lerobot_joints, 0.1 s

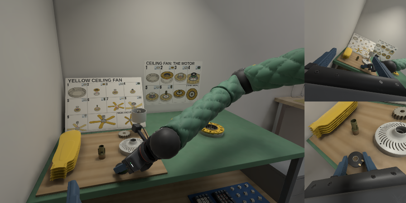R joints 66 36 -103 119 9 -68 -91, 691 0 29, 73 20 -65, 27 -96 0, 45. L joints -23 -4 21 144 -109 48 -40, 508 285 213, 91 -41 8, -42 -89 20, 110. Torso joints 757. Base. Camera 277 292 416, 66 -69 -29, -72 -69 3
{"right_j1.pos": 66.5, "right_j2.pos": 36.2, "right_j3.pos": -102.6, "right_j4.pos": 118.5, "right_j5.pos": 8.7, "right_j6.pos": -67.9, "right_j7.pos": -91.0, "right_grip.pos": 41, "left_j1.pos": -23.1, "left_j2.pos": -3.6, "left_j3.pos": 20.9, "left_j4.pos": 143.9, "left_j5.pos": -109.5, "left_j6.pos": 47.6, "left_j7.pos": -40.3, "left_grip.pos": 100, "t1.pos": 756.7, "forward.pos": 0.0, "left.pos": 0.0, "turn_left.pos": 0.0}

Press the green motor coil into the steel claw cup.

{"right_j1.pos": 66.9, "right_j2.pos": 36.3, "right_j3.pos": -102.4, "right_j4.pos": 119.0, "right_j5.pos": 9.2, "right_j6.pos": -68.2, "right_j7.pos": -91.2, "right_grip.pos": 26, "left_j1.pos": -23.1, "left_j2.pos": -3.6, "left_j3.pos": 20.9, "left_j4.pos": 143.9, "left_j5.pos": -109.4, "left_j6.pos": 47.6, "left_j7.pos": -40.3, "left_grip.pos": 100, "t1.pos": 756.8, "forward.pos": 0.0, "left.pos": 0.1, "turn_left.pos": 0.0}
